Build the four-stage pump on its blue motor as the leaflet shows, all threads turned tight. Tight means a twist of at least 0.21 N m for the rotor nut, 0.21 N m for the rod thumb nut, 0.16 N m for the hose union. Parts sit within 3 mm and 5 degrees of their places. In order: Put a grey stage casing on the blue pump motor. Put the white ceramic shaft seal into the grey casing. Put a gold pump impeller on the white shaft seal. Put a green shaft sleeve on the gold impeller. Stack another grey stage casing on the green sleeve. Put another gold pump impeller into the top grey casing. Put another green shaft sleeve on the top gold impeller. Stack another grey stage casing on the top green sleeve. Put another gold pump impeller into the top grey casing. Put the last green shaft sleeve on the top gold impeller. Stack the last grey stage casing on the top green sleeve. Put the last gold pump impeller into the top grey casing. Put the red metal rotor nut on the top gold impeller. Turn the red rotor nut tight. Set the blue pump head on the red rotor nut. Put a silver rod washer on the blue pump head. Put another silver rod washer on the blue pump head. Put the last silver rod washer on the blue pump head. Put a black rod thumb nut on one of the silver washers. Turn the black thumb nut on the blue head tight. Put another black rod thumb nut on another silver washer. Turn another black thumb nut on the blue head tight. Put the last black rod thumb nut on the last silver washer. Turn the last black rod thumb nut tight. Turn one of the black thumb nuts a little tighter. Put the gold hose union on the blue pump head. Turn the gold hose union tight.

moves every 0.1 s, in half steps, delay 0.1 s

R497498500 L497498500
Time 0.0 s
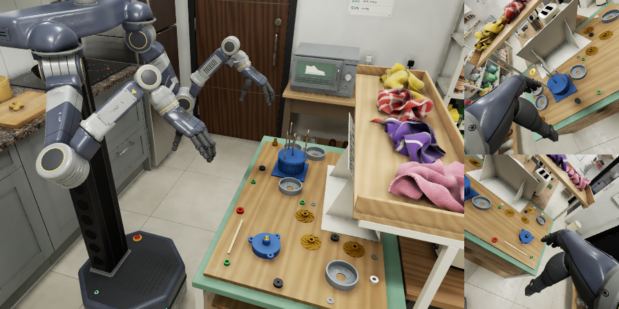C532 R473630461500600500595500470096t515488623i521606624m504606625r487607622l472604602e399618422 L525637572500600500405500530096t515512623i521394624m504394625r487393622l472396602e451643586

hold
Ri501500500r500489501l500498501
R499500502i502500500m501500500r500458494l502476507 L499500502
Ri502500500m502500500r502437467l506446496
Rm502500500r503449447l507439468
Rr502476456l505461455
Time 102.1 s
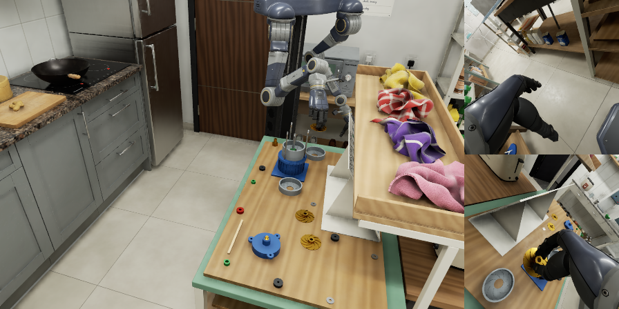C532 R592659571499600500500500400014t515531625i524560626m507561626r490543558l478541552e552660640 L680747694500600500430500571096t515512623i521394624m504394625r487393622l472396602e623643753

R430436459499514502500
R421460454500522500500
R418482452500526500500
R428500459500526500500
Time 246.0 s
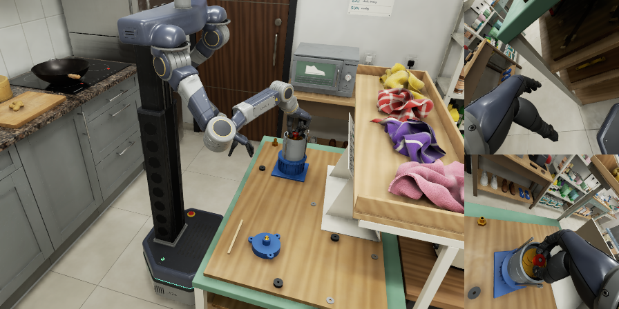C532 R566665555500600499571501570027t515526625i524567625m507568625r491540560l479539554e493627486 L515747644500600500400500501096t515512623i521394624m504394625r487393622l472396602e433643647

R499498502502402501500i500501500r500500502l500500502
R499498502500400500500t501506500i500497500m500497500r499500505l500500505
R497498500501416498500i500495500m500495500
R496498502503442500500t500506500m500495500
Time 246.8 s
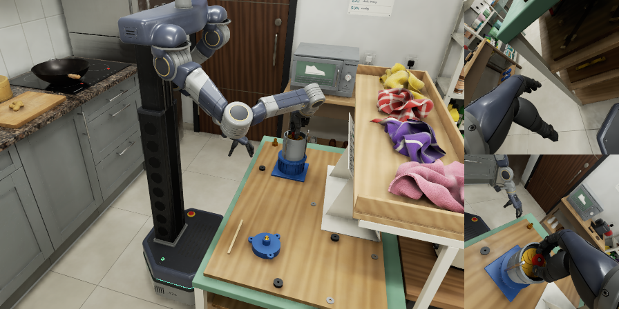C532 R567665555500600500508500600021t514528624i524565625m507564625r490540566l478539559e500623490 L515747644500600500400500501096t515512623i521394624m504394625r487393622l472396602e433643647

R496498502500598500500t503518495i499492498m499493497e445540476
R497498503501596498500t504518495i499491498m499492497r500500497l501501497
R497498503501594498500r500500497e468540508
R497498503500594500500m500493497l500500498
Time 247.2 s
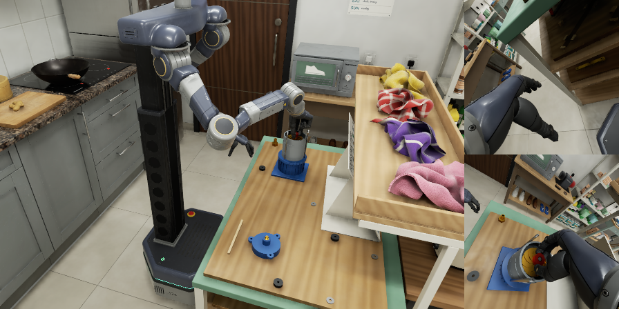C532 R566665555500600500572500570018t513530624i524564625m506563625r490540562l479540556e491631487 L515747644500600500400500501096t515512623i521394624m504394625r487393622l472396602e433643647

R499498504498586499500t506518494i498491497r500501497l500500498
R499498504500568497500
Rt503509498i499496499m500497499r500500499
R500498503498488499500t500501500i500501500m500500501r500499502l500500501
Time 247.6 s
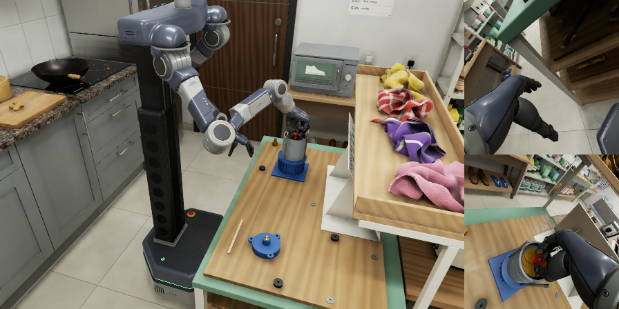C532 R566665555500600501598500521018t512530624i524564625m506563625r490541559l478540553e490636492 L515747644500600500400500501096t515512623i521394624m504394625r487393622l472396602e433643647

R500498503497448500500t501499500i500502500m500502500
R499500502499422502500t501498500i500503500m500503500
R498500499500410500500t500497499i500504500m500504499
R498498499500408500500m500503500
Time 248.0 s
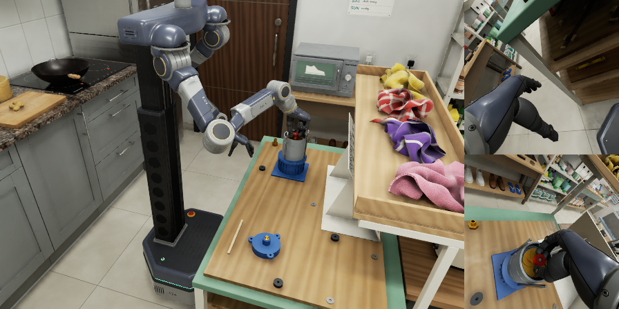C532 R566665555499600499580501560024t513527625i524566625m506566625r490540561l478540555e491631488 L515747644500600500400500501096t515512623i521394624m504394625r487393622l472396602e433643647

R500498500500406500500
R499498502502402501500t501499500r500500502l501500501
R499498502503404500500t502505500i499495500m500495500r500500505l501499505e557462531
R497496503501420498500t502504500
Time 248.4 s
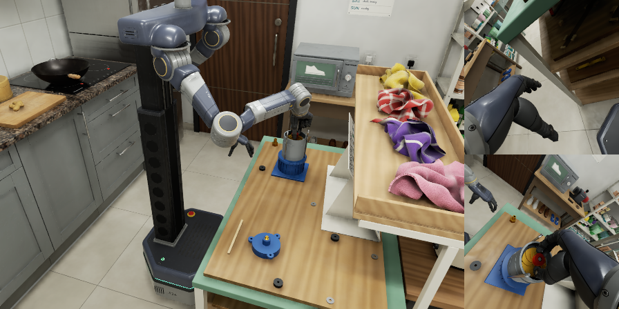C532 R566665555499600499521501598029t513525624i524569625m506568625r490540562l479540555e501623491 L515747644500600500400500501096t515512623i521394624m504394625r487393622l472396602e433643647

R496496502501448498500t501504500i500495500
R496498502500494500500t501500500i500499500m501500500
R497500500500538500500t500507498i500497499m500498499r500501499l500500499
R497500497500574500500t501515496i499495498m500495498r500500497l500500497e452526464
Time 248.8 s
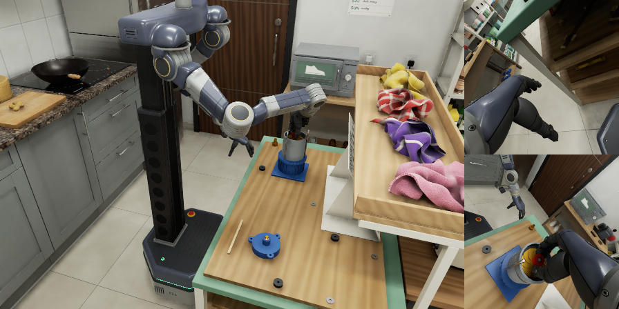C532 R567665555500600500498500600023t515526624i524565626m506564625r490540566l479539559e503623493 L515747644500600500400500501096t515512623i521394624m504394625r487393622l472396602e433643647

R497500497498594499500t501515496m500494497
R497500500500596497500t502510498m500494498r500500497l501501497
R497498503501594498500t504509498i499493498r500500497
R497498503502594501500t506511497i499493498m499494498l501501498
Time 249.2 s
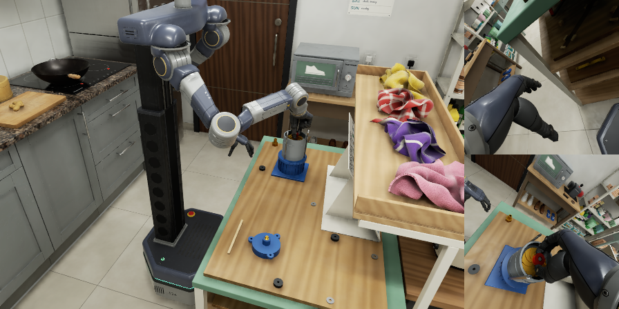C532 R567665555500600499561500579019t511530623i524565625m506563625r490540562l479540556e492629487 L515747644500600500400500501096t515512623i521394624m504394625r487393622l472396602e433643647

R497498503500594500500t507514496i499492498m499493497r500500497l500500498e494522513
R496498505500582500500t508514496i498493498l500500498
R496498505501564498500t509514496m500496498r500501497l500500498
R496498505500540500500t510514496i498492498l500501498
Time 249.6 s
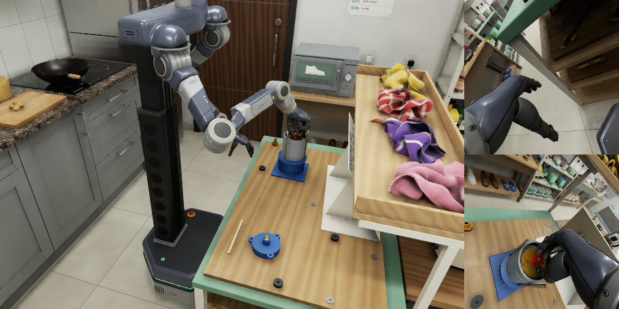C532 R567665555500600500596500527017t509531623i524564625m505561624r490540559l479540553e491634491 L515747644500600500400500501096t515512623i521394624m504394625r487393622l472396602e433643647

hold
R498498506t512514496m500497499r499501499l500501499
hold
R499498502500500500500
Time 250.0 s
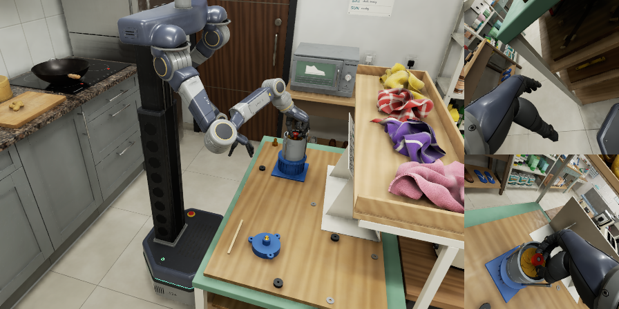C532 R567665554500600500599500515017t510531623i524564625m506560623r490541557l478541552e492634492 L515747644500600500400500502096t515512623i521394624m504394625r487393622l472396602e433643647

Rt512514496i498490497m500498500r500501499
hold
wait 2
R495500509t506508499i499495499m500501500
R496498512499496502500t499500500i501500500m500501500
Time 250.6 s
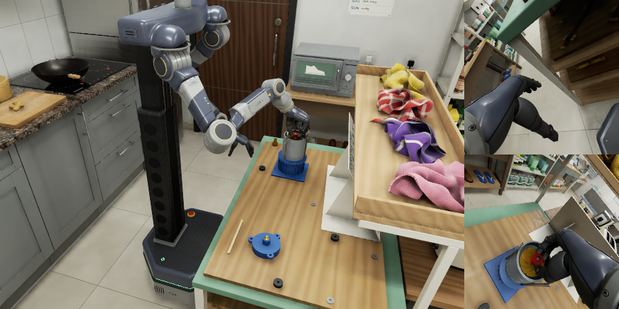C532 R567665554501600500599499515016t512530623i524565625m506559624r490542556l478541551e491634491 L515747644500600500400500501096t515512623i521394624m504394625r487393622l472396602e433643647

R496498512499482502500t500499500i500502500m500502500
R497498510499462502500t501497500i500503500m500503500
R495498506499440502500t502498500
R496498505500424503500m500501500
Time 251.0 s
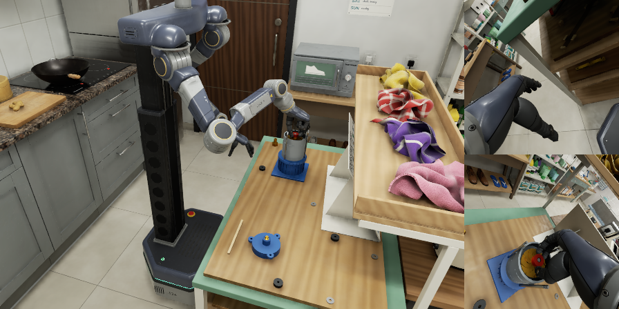C532 R566664555500600499591500541024t511526624i524568626m506563624r490542556l478541551e491632489 L515747644500600500400500501096t515512623i521394624m504394625r487393622l472396602e433643647

R497500500502416501500
R498500499500418500500
R498498499500434500500m500499499
R499498502501452498500e520482504
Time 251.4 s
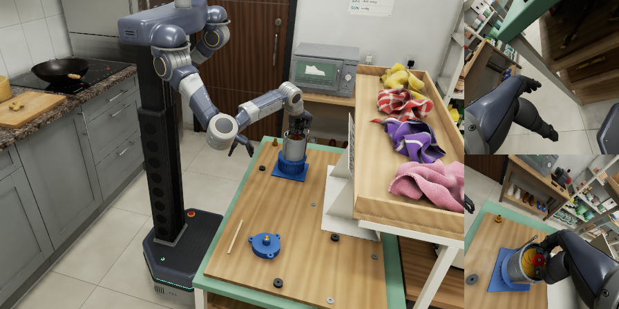C532 R567664555500600499554501584025t511526624i524568626m506564624r490542556l478541551e494627487 L515747644500600500400500501096t515512623i521394624m504394625r487393622l472396602e433643647

R497498503501474498500
R497498500500492500500
Rt501501499
Rt504500501i500495500m501503502r500498510l501498508
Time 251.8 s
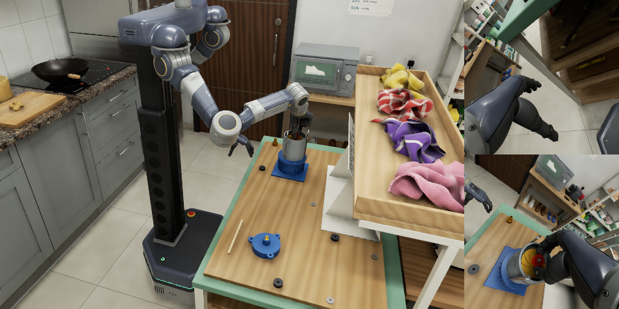C532 R567664555500600500544500590025t511526624i524568626m506563623r490542556l478541551e496625487 L515747644500600500400500501096t515512623i521394624m504394625r487393622l472396602e433643647

Ri500494500
Rt503499501i500494500
Ri500494500m500501500
Rt501507499i499497499m500497499
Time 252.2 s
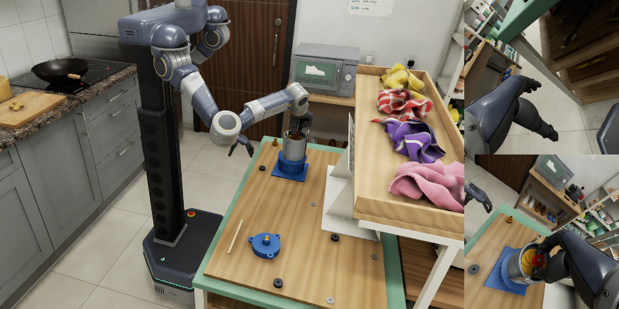C532 R567664555500600500544500590025t515525625i524562626m507566625r490540566l479539559e496625487 L515747644500600500400500501096t515512623i521394624m504394625r487393622l472396602e433643647

Rt501515497i499494498m499494498r500500497l500500498
R496500499500504500500t501515496i499494497m499494498
R497498500500526500500t501514496i499492497m500495498r500500497l501500497
R499498502500550500500t501516496i498490497m500493498r500500497
R500498500500562500500t503519495i498489497m500492497r500500497l501501498
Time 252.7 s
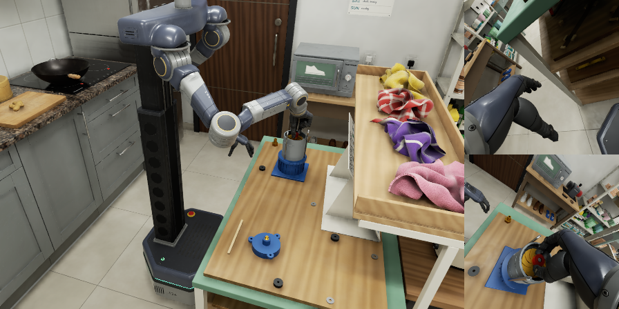C532 R566664555500600500556500583020t514528624i524562625m506564624r490540563l479539557e493627486 L515747644500600500400500501096t515512623i521394624m504394625r487393622l472396602e433643647

R498498499500564500500t505520494m499491497r500500497l500500498
R500498497500564500500t507522493i498489496m499489496r500500497l500500498
R501498498498564499500t508524492i497488496m499487495l500500498
R501498498498564499500t510526490i496486495m500486494r500501497l500501498e506514521
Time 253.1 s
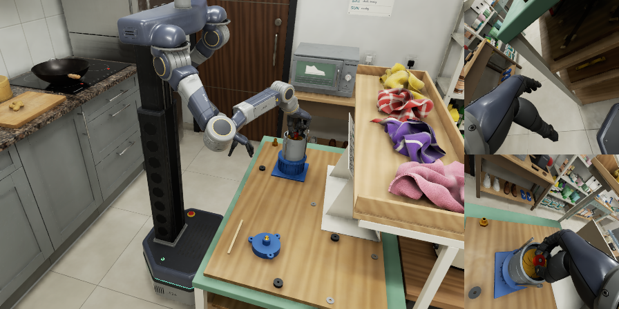C532 R566664556499600500587500549017t510530624i525560625m506564625r490540560l479540554e491631488 L515747644500600500400500501096t515512623i521394624m504394625r487393622l472396602e433643647

R501498498500560500500t511527490i496487495l500501498
R501498496500538500500t513527490l500501498
R501498496498516499500r500501499
hold
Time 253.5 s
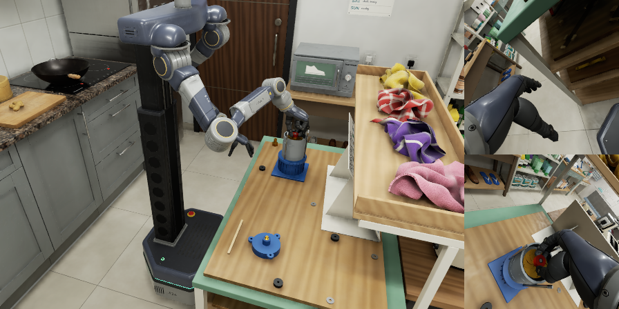C532 R566664556500600500599500517017t508530624i525559625m506564625r490541557l478541552e492633491 L515747644500600500400500501096t515512623i521394624m504394625r487393622l472396602e433643647

Rt515527490r499501499l500501499
hold
Rt517527490m499485493r499502499
R498500499500500500500
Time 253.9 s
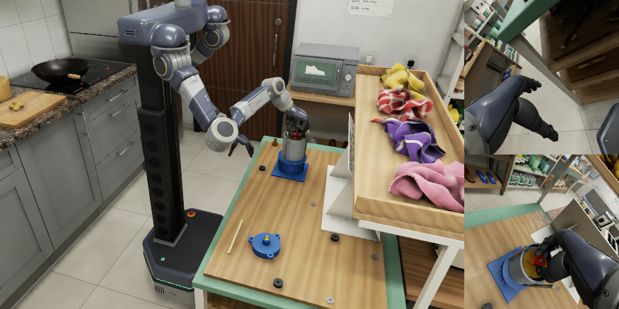C532 R566664556500600500599500516017t509530624i525559625m506564625r490542556l478542551e493633491 L515747644500600500400500501096t515512623i521394624m504394625r487393622l472396602e433643647

hold
hold
hold
R497498500500500500500t515528489
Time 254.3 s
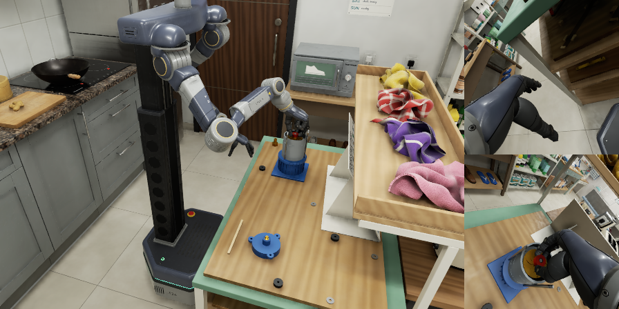C532 R566664556500600500599500517017t511529624i525559625m505564625r489543556l478542551e492633491 L515747644500600500400500501096t515512623i521394624m504394625r487393622l472396602e433643647

hold
hold
hold
Rt513527490m500486493
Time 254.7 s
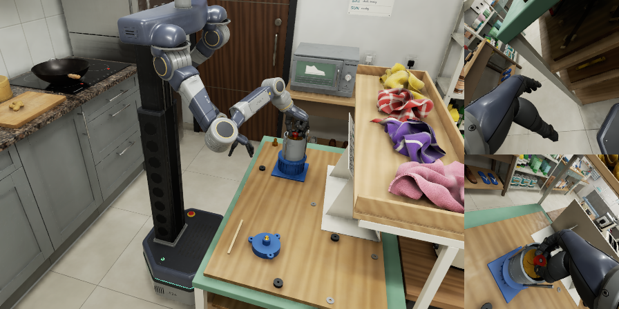C532 R566664556500600500598500518017t512529624i525560625m505564625r489543556l478542551e492633491 L515747644500600500400500501096t515512623i521394624m504394625r487393622l472396602e433643647

R500498497500504500500t507513497i498494498m500493497
R501498496500502500500t500499500i500501500m500499500
R501498496498486499500t500498500i500502500m500501500
R501498496497466500500t501498500i500503500m500503500
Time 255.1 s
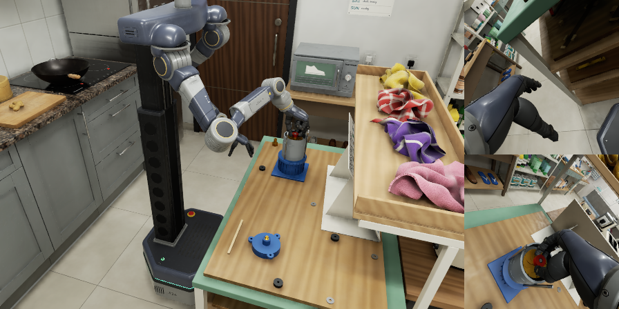C532 R566664556500600500598500522022t512527624i525562626m505564625r489543556l478542551e492633490 L515747644500600500400500501096t515512623i521394624m504394625r487393622l472396602e433643647

R498500496499442502500t500497500i500503500m500504500
R497498497500424500500t501497500i499506500m500504500r500498502l500499502
R497498500500418500500t502498500i499506500m500501500r500499504l500499503
R499498502503420500500t502500500i499504500m501500500r500498507l501498506
